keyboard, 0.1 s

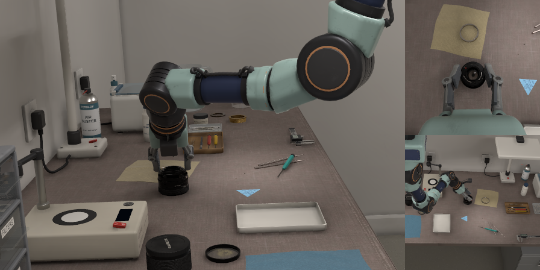R -80 361 1206, -2 77 64, 100 1 2, 50. Base. Camera 421, -1 25 97, 100 5 0

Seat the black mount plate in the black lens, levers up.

> w1 k1 x6
